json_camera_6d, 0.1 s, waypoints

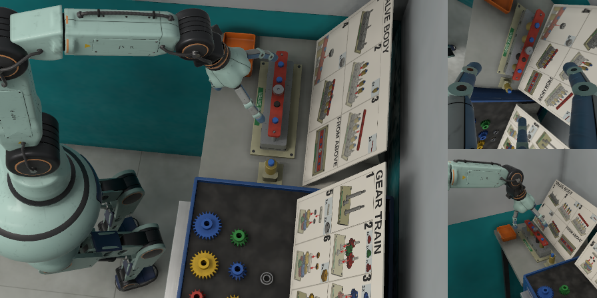R 57 -137 1401, 46 31 84, 87 7 -50, 142, tips 0 -82 147, 71 41 147, -71 41 147. Base. Camera 1458, -4 -41 -91
{"arm": {"position": [0.057, -0.137, 1.401], "rotation": [0.207, -0.950, 0.234, 0.866, 0.067, -0.496], "gripper": 0.142, "thumb": [0.000, -0.082, 0.147], "index": [0.071, 0.041, 0.147], "middle": [-0.071, 0.041, 0.147]}, "base": [0.000, 0.000, 0.000]}

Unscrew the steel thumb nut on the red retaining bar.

{"arm": {"position": [0.086, -0.161, 1.428], "rotation": [0.131, -0.942, 0.309, 0.949, 0.029, -0.314], "gripper": 0.142, "thumb": [0.000, -0.082, 0.147], "index": [0.071, 0.041, 0.147], "middle": [-0.071, 0.041, 0.147]}, "base": [0.000, 0.000, 0.000]}
